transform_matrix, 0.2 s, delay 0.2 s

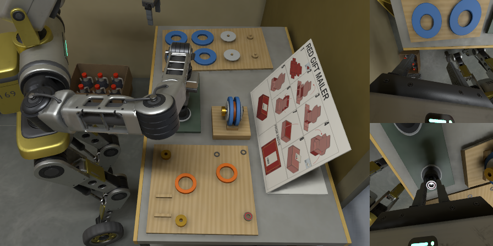R 426 -118 99, 0 0 -100, 90 -43 0, 25. L 441 323 141, 0 0 -100, -54 -84 0, 83. Base. Camera 234 -788 909, 17 57 -80, 96 -29 0
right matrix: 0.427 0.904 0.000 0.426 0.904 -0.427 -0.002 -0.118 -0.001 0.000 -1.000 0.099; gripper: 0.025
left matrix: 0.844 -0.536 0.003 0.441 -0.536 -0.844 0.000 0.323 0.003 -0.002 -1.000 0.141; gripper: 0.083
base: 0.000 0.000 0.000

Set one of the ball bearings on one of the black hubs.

right matrix: 0.589 0.808 0.003 0.426 0.808 -0.589 -0.001 -0.118 0.001 0.003 -1.000 0.090; gripper: 0.017
